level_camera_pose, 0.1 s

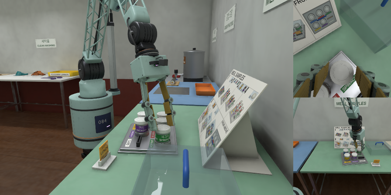R 51 253 665, 19 93 -31, -83 -1 -56, 67. Base. Camera 1205, 0 23 97, 100 2 0
R513563416519593469417499444067 B500500500

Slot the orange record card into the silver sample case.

R510559415518593469415499447067
